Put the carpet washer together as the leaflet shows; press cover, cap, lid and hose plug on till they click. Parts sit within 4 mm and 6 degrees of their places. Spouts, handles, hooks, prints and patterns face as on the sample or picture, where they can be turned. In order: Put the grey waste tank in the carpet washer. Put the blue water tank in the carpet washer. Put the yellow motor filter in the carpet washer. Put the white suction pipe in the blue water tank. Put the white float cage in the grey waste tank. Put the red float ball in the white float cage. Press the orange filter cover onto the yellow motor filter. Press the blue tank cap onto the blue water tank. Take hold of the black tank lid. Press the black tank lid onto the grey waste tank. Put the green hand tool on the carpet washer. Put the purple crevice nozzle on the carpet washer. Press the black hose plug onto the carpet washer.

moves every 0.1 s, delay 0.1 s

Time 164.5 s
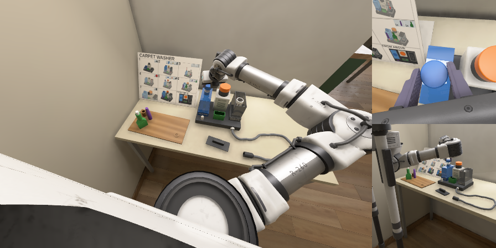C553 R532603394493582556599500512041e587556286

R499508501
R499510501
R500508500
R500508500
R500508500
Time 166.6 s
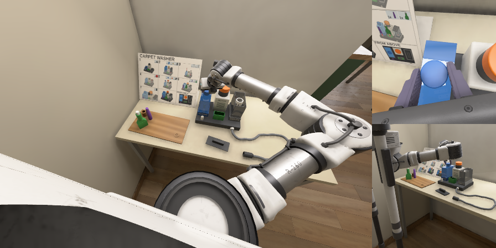C552 R532612395493582557599499513041e587561289

R500509501498500500500e499499501
R500505500499500501500e500496498
R500501499e501497497
R500498499500500500500e500498499
R500496500
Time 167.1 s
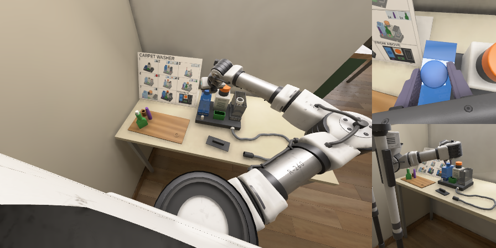C553 R532611394493582557599500513041e587558287

R500495500
hold
hold
hold
R500502500
R499503501500500500514
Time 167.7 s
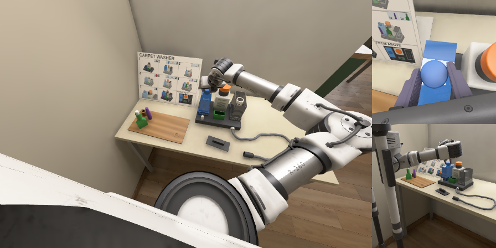C553 R532610394493582557599500513041e587558287

R499503501
hold
R501500499
hold
hold
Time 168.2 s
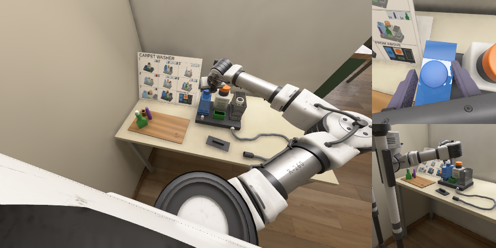C553 R532610394493582557599500513055e587558287

hold
R500491500
R500483498500499500500
R502483491499497500500
R504491481499494500497
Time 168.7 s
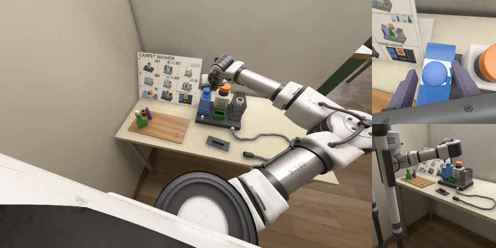C553 R532606394493582557599500513055e587557286

R507502468499489500500
R509512458498485500500
R510517455498483500500
R509518458498481499500
R508518461498480499495
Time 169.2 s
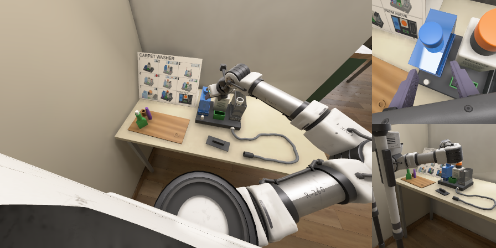C553 R536609375480583552593500536052e593560270

R507516464497480499493
R506515465497481499500
R507515466498481499497
R507516465498481498500
R508517465498480498500
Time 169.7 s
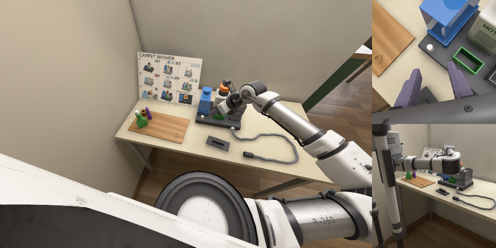C553 R540618355465586538573500568042e597572251

R508520463498480498500
R509523461498481498500
R509529461498482498500
R509533465499484499500
R506532475499487499500
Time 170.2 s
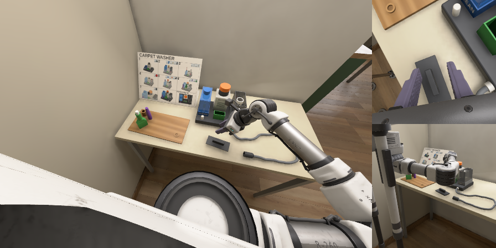C553 R543629338458588524550500587042e597579239

R503525487499491499500
R501514495
hold
R500501500
hold
hold
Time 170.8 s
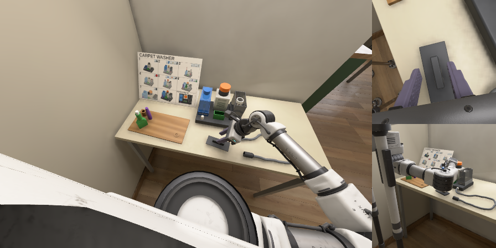C553 R545638332457588519540500591042e596584235

hold
R500512501500499500500
R500525501500498500500
R499530501
R500525501
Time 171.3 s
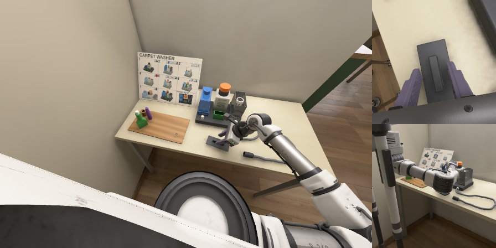C553 R544646333456588518539500592042e595588236

R500514500
hold
R500500500
R500500500500500499465
hold
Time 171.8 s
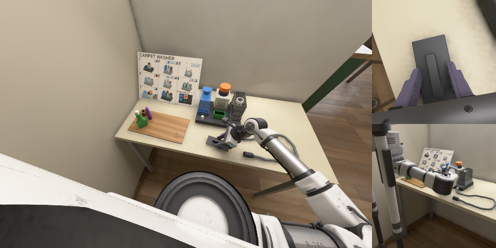C553 R544650333457588518539500592042e595590236

R500500500500500500500
hold
hold
hold
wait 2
R500489501500502500500
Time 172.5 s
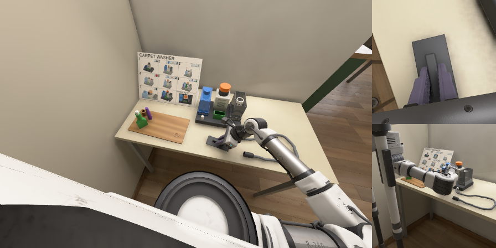C553 R544650333457588518539500592015e595590236

R501476502500504500500
R504462507500509500500
R508455513500514500500
R512454520500518500500
R515457524500519500500
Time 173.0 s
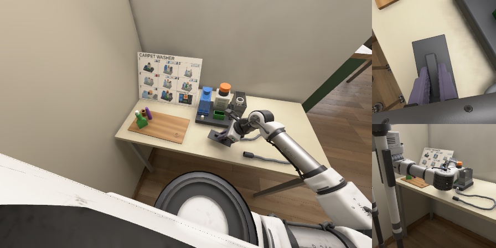C553 R546636336460589523550500587015e596582236

R515462525500519501500
R515467525501520501500
R515472525501520500500
R516474524500520500500
R516476523500520500500
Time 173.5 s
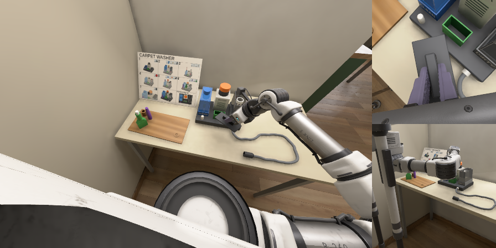C553 R554618348470588536576500564015e597570241

R516477523500520500500
R515477523500519499500
R515478523500519500500
R517478524501520500500e496480517
R518478526501520500500e496482518
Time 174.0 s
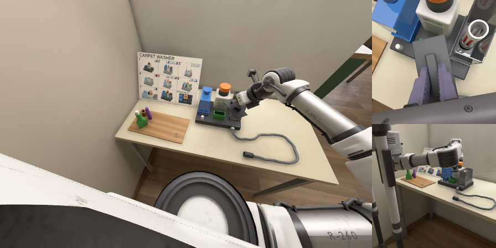C553 R562606360484589543594500534015e596558248

R519478528500520500500
R521479530500519500500
R522485532500518499500
R522493532500516499500
R518508527500514500500
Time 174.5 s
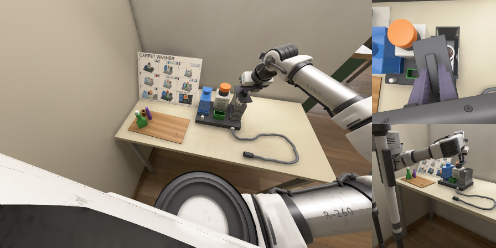C553 R573595376501589546600500497015e592548263

R514521520501512500500
R508526511501510500500
R504523505500508500500
R501515501
R501508500
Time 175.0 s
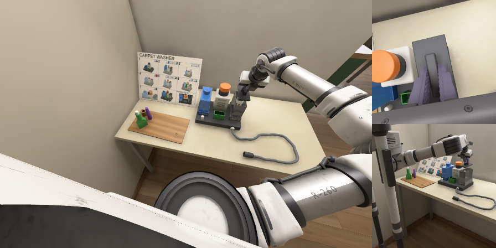C553 R578604384509588546598500480015e591550269

hold
hold
hold
R500506499500501499500
R499511499
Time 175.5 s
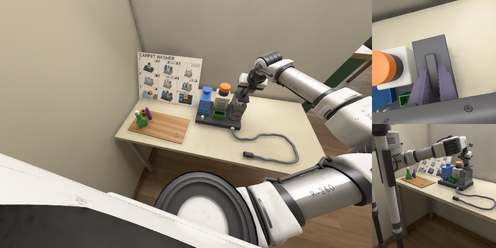C553 R579606384510588546598500479015e591550269

R499512499500501499500
R499508500
R500507500
R500507500
R500505500
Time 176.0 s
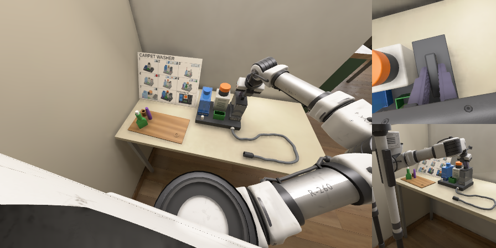C553 R579611384511588545597499477015e592552269

hold
hold
hold
R500501500
R500502500
R500504501
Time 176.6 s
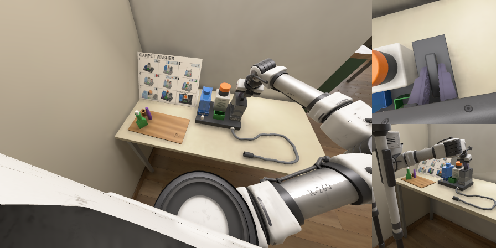C553 R578612384511588545597499477015e592552269

R500505501
R500509501499500500500
R501513502
R501517503
R501519504498500501500
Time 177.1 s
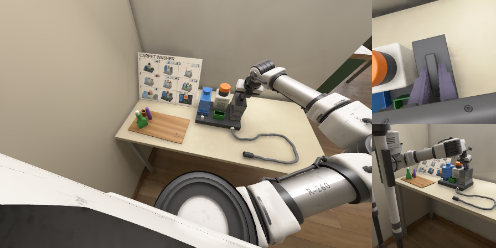C553 R579613384511588545597499478015e592553271

R501520504
R501519503
R501515502499500500500
R500509501
R500505500
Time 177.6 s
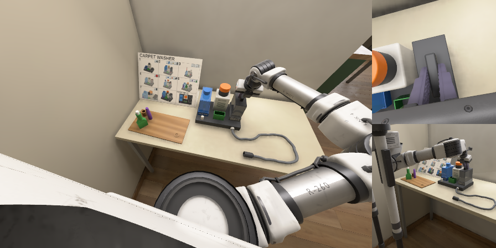C553 R579613384511588545597499477015e592553271

R500500499500500500500
R500498499
R500495500
hold
hold
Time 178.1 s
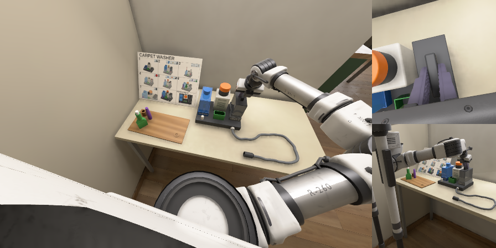C553 R578612384511588545597499477015e592553269

hold
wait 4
R499501499
R499503499500500500514
R499503500
hold
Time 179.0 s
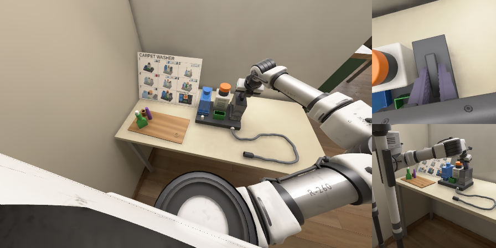C553 R578612383511588545597499478015e592553269

R500501500
hold
hold
hold
R500488500
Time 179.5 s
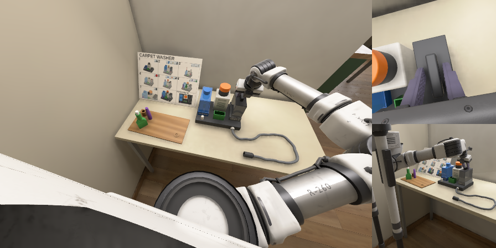C553 R578613384511588545597499477029e592553270

R498477500500499500500
R490469498500498499500
R479471497501496500503
R463478495501495500500
R451487493501493500506
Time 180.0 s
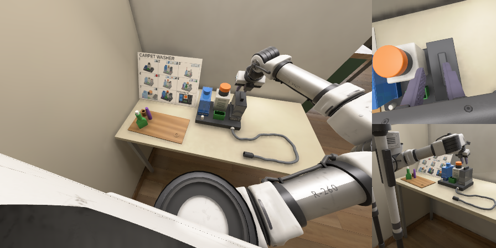C553 R573601383510588547598499481029e591548269

R442496492501492500500
R440502492501491500504e496497510
R440505492501491500500e500512516
R440506492501490500503e500515519
R441505492501489501500
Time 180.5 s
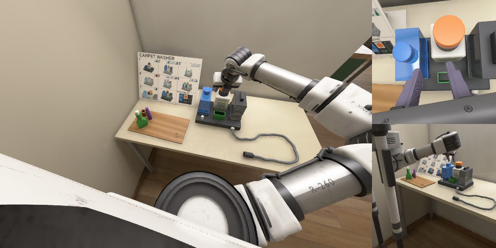C553 R543600379503587549600499496042e589546273

R440505492501488501504
R440505492502487500500
R440505492502487500503
R440505492502487501500
R440505492501487501503
